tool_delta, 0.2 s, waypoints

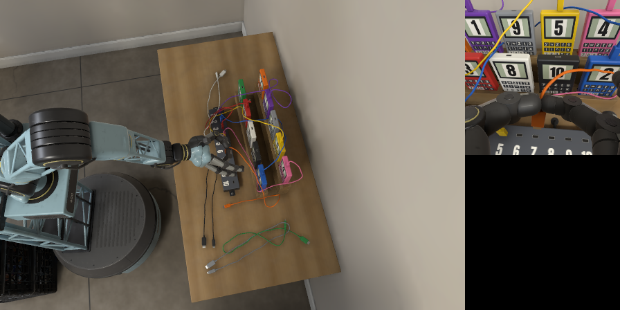R -14 1225 487, 85 45 25, 24 8 -97, 0, tips 0 -13 158, 30 95 176, 0 7 161, -30 95 176. Base. Camera 1420, 0 94 35, 100 0 0

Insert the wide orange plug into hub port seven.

R461487521489530494501t500506497i500501500m500491494r500500500 B500500500
